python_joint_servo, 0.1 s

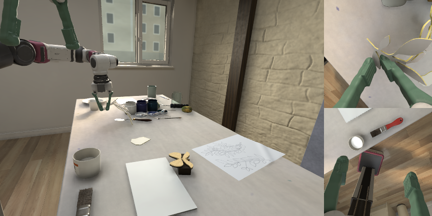R joints 115 8 6 -157 116 -160, 527 2 366, 0 0 -100, 0 -100 0, 100. L joints -7 90 110 -95 82 -37, 305 409 102, 3 3 -100, 82 57 5, 9. Torso joints 808. Camera 850 -233 346, -35 89 -28, 93 37 4
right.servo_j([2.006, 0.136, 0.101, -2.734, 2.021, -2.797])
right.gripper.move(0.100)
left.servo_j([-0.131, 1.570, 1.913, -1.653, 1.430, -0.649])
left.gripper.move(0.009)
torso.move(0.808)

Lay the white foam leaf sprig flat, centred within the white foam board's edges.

right.servo_j([2.003, 0.135, 0.108, -2.733, 2.024, -2.795])
left.servo_j([-0.150, 1.635, 1.912, -1.595, 1.390, -0.653])
left.gripper.move(0.007)
